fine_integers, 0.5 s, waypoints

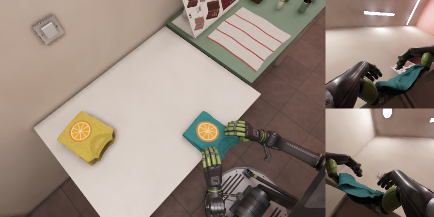R 387 -47 24, 74 61 -28, 22 18 96, 44, tips 15 17 124, 21 76 125, 4 77 125, -12 76 122, -28 79 109. L 383 68 24, 74 -60 -29, -24 18 -96, 44, tips 15 -17 124, 21 -76 125, 4 -77 125, -13 -76 122, -28 -79 110. Base. Camera 367 337 942, 33 -26 -91, -70 -72 -4
38665,-4683,2361,9305,19681,14742,4430,1510,1720,12419,2098,7610,12519,413,7691,12530,-1240,7635,12164,-2773,7868,10926,38260,6804,2368,-9529,19693,-14642,4397,1497,-1745,12437,2141,-7631,12546,381,-7652,12505,-1282,-7638,12187,-2755,-7854,10963,0,0,0

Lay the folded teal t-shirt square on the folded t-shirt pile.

38581,-4706,2800,9725,20043,14064,3223,1517,2305,12418,2098,7108,12519,415,7123,12528,-1241,7147,12164,-2774,7375,10925,38147,6843,2815,-9969,20017,-14038,3202,1501,-2297,12438,2141,-7061,12546,383,-7084,12502,-1282,-7149,12186,-2759,-7458,10965,12,-4,1
